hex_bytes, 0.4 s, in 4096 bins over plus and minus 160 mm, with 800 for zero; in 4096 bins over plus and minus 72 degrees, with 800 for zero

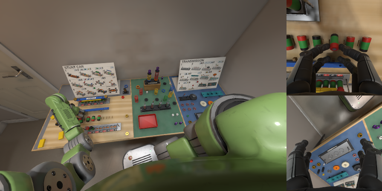R 518 613 170, 0 100 0, -90 0 44, 126, tips 18 -74 147, 18 74 147, -18 74 147, -18 -74 147. L -509 740 280, 0 100 0, -99 0 -11, 20, tips 18 18 147, 18 -18 147, -18 -17 146, -18 17 146. Base. Camera 791, 0 84 55, 100 0 0

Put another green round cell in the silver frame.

800800800800800800000800800800800800800800800800800800800800800800800800800FAC8007957D580089F7BC8008A27CC80076E7CC800800800
